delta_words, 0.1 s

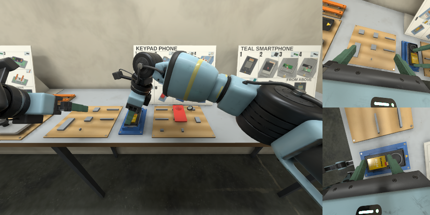R -122 271 331, -41 91 1, 0 -1 100, 60. L -312 207 285, 0 67 75, 100 0 0, 110. Base. Head 0 35. Camera 317, 0 58 82, 100 0 0

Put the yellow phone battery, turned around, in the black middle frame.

R up 1 open 1 B500500500 E499500
